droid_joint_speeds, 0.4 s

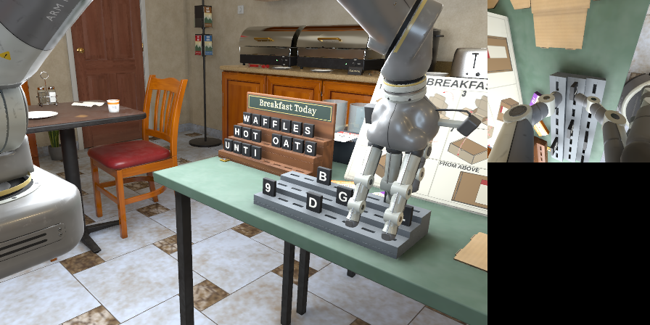R joints 83 51 66 96 146 -57 14, 592 -365 100, 32 -2 -95, -94 6 -32, 23, tips 0 -24 176, 30 125 157, 0 22 178, -30 125 157. Torso joints 652. Base. Camera -73 -571 340, 72 63 -29, 66 -75 1

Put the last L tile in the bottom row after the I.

[-0.03, 0.04, -0.07, 0.05, -0.10, 0.11, 0.01, 0.92, 0.000, 0.013, 0.000, 0.000, 0.000, 0.000, 0.000, -0.019, -0.001, 0.000, 0.000, 0.000, 0.000, 0.000, 0.000, 0.000]
